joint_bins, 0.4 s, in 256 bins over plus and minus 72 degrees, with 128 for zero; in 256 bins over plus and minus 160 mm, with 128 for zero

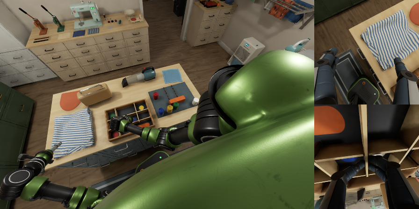R joints -36 10 76 142 99 146, 514 -24 49, 41 2 -91, 20 97 11, 1, tips 0 -10 145, 12 8 146, -12 8 147. L joints 38 -6 124 40 -87 89, 466 434 244, 40 31 -86, 63 -77 1, 126, tips 0 75 145, 12 -74 147, -12 -74 147. Torso joints 818. Base. Head -34 60. Camera 88 -37 933, 41 -28 -87, -56 -83 0

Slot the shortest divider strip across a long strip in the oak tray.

128 126 140 126 136 122 50 128 116 129 128 140 129 128 141 128 128 128 128 128 128 128 255 128 128 128 128 128 128 128 128 128 128 128 128 128 128 128
